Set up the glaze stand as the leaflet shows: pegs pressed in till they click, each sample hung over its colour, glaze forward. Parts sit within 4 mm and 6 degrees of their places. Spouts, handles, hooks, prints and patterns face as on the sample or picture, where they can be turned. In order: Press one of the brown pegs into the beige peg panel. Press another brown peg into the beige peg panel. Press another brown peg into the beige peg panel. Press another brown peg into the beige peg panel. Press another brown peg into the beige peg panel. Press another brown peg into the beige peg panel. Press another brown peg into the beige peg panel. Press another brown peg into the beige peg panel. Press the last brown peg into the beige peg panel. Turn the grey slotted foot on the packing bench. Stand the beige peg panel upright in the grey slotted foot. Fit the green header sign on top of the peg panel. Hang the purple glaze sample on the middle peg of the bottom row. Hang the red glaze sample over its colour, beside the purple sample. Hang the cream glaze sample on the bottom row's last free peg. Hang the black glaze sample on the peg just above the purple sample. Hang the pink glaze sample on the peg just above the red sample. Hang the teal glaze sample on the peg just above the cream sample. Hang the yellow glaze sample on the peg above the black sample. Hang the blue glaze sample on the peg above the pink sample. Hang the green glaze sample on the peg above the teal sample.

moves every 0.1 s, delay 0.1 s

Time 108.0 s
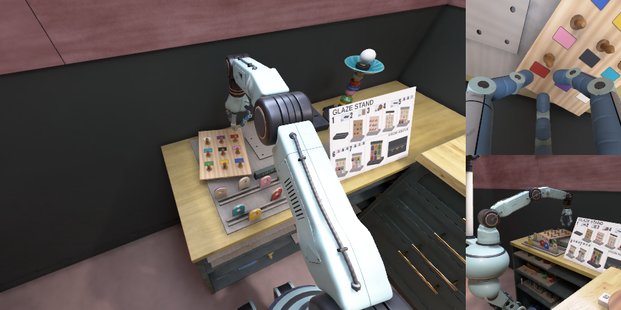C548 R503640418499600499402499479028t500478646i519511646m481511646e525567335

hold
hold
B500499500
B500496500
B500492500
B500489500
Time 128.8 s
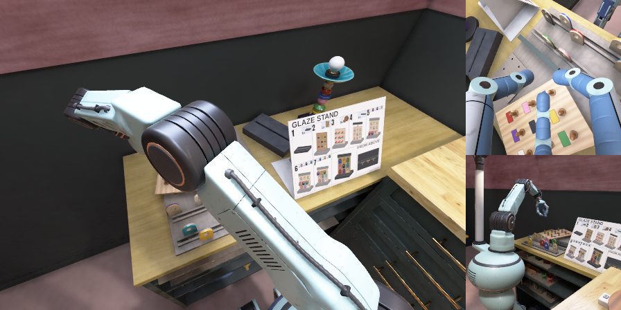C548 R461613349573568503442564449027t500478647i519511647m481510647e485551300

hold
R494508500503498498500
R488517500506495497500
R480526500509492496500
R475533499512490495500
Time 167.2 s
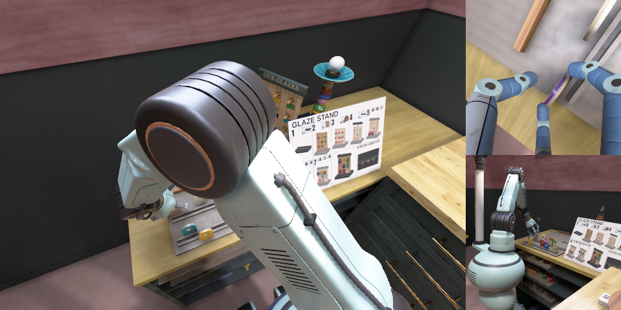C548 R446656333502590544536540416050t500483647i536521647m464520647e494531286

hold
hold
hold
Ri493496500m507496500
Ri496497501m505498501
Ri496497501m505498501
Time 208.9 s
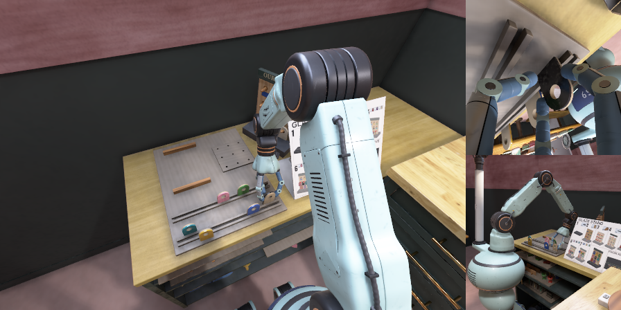C548 R529660346505587450544454423040t500483647i529516650m471516650e534540322

R500493499
R500488499
R500484500
R500479500
R500475501501499500500i494500499
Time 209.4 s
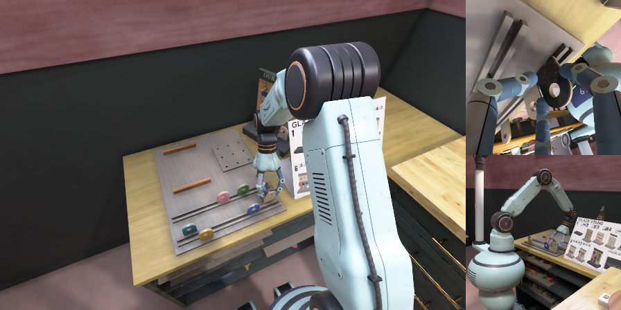C548 R529656346505587451544454423038t500483647i529514650m471515650e534537319

R498466506502495500500
R495459513504490501500
R491454519507484502500
R489450523509480502500
R488447523510478501500
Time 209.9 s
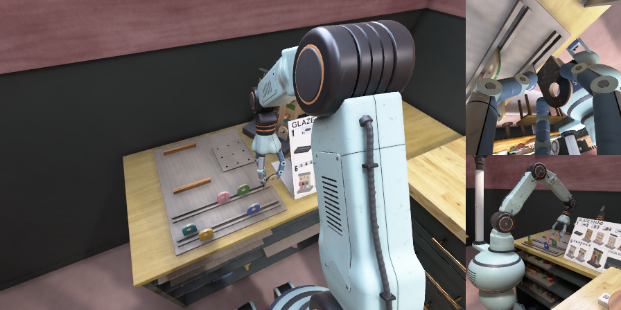C548 R527636351510590458556460427038t500483647i529515650m472515649e534528309

R488445521510478500500
R488443519511477499500
R488441517511477499500
R489440514510478498500
R491443512510479497500
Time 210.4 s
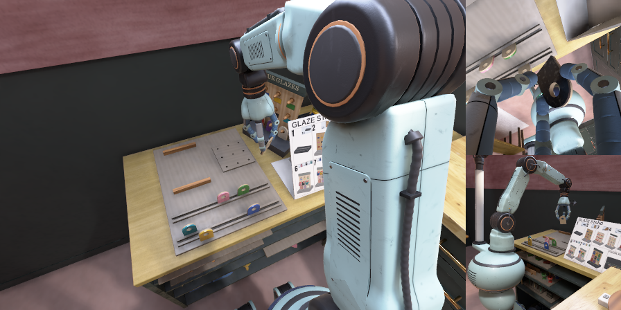C548 R521606363522596484583473450038t500483647i529515650m472515649e532518295

R494448510509479495500
R498454510509478494500
R502470512506478492500
R506487514504479490500
R512512518501480488500
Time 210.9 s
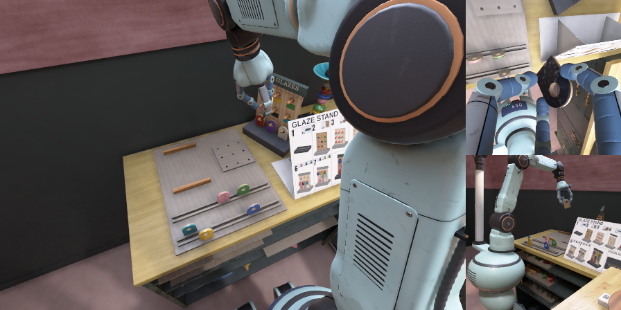C548 R519580370532594511594470483038t500483647i529515650m472515649e533513284

R516533520497481486500
R517545524495482484500
R516549528496483483500
R514549531497483483500
R512547534498484482500
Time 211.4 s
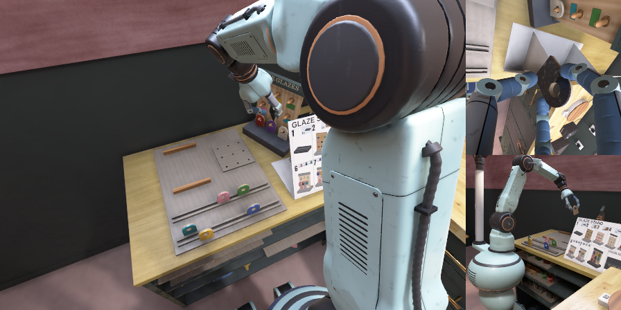C548 R527596382550584522583446517038t500483647i529515650m472515649e529518293

R508545537499484481500
R503544539501484481500
R498544540502483482500
R495543538502483483500
R496540534501485486500
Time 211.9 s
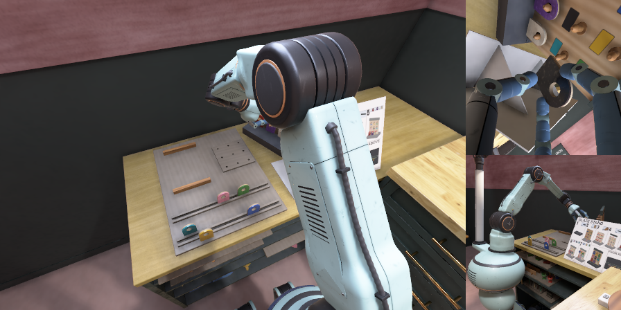C548 R531620402567564538551423539038t500483647i529515650m472515649e520534312

R499533529501488490500
R506522523501493495500
R511512516
R509504509
hold
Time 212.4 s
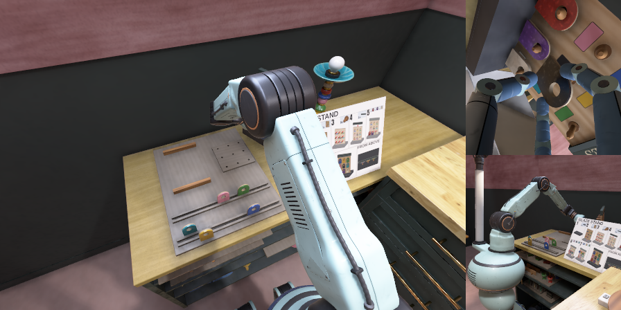C548 R532635417568553551531416546038t500483647i529515650m472515649e517549323

R500500500
hold
R501500500
R504498504502498501500
R508496508503496503500
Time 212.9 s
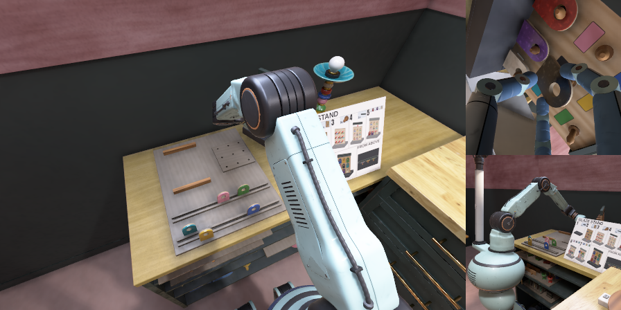C548 R534635419568553551531416545038t500483647i529515650m472515649e518549323

R510496509
R510497509
R507499509
R506500507501500500500
R506500506502499498500
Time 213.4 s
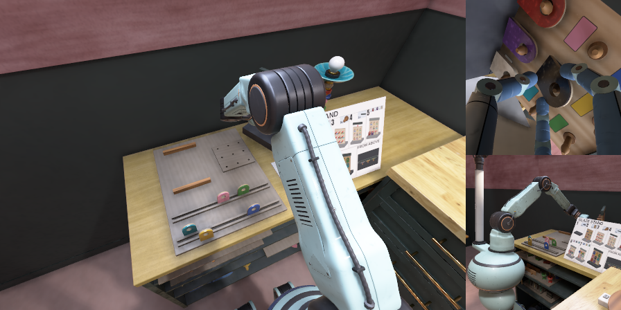C548 R538633423565553555532416544038t500483647i529515650m472515649e521548324

R507501505504497494500
R507503505510496489500
R505505505514496486500
R502504504512497489500
R501502501506498495500
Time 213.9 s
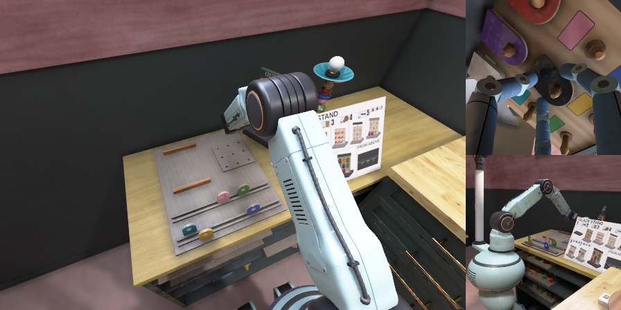C548 R541634427569533565515406532038t500483647i529515650m472515649e520553327

R500499498495499504500
R499496497486500512500
R498495498485500514500
R498497499488500512500
R498499500493500507500
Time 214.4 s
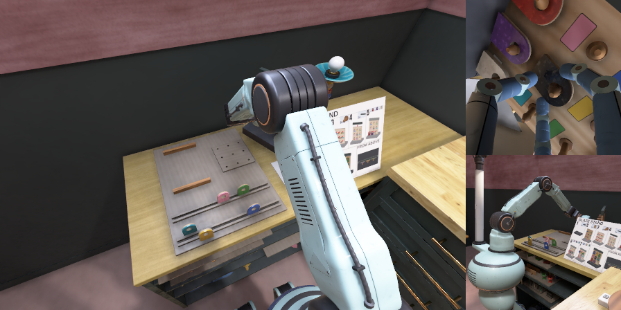C548 R541634426562551560527415545038t500483647i529515650m472515649e522548325

R499500500497500503500
hold
hold
R501499500497500503500
R500498499495500505500
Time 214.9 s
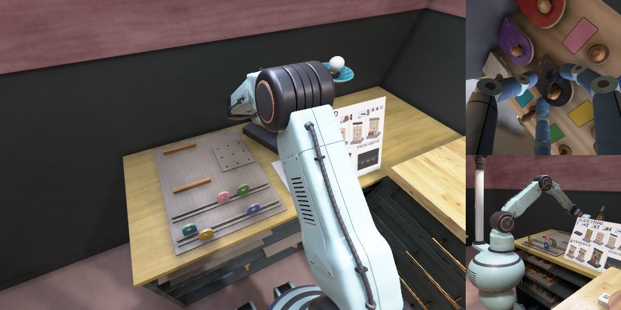C548 R540634425560557557531419549038t500483647i529515650m472515649e524547324

R500498499496500505500
R499499500497500503500
hold
hold
hold
